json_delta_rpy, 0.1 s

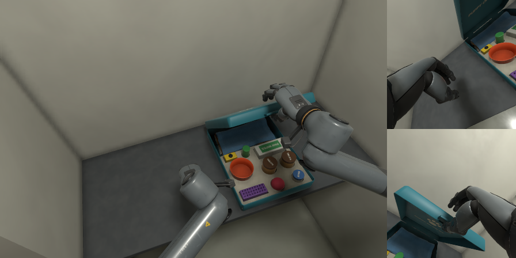R 591 -160 380, 59 -2 -80, 80 -2 59, 42, tips 17 17 124, 26 74 125, 6 75 125, -15 75 121. L 528 124 184, 0 0 -100, -100 2 0, 26, tips 17 -26 124, 25 -68 125, 6 -68 125, -13 -40 67. Base. Camera 150 202 930, 63 -16 -76, -34 -94 -9

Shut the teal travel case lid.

{"right": {"position": {"x": -2.6, "y": 0.2, "z": -2.1}, "rotation": {"roll": 0.0, "pitch": -0.8, "yaw": 0.0}, "grip": 0.52, "thumb": {"thumb_x": 0.1, "thumb_y": -1.9, "thumb_z": -0.5}, "index": {"index_x": 0.1, "index_y": 1.1, "index_z": 0.0}, "middle": {"middle_x": 0.0, "middle_y": 1.1, "middle_z": 0.0}, "ring": {"ring_x": -0.1, "ring_y": 1.0, "ring_z": 0.0}}}
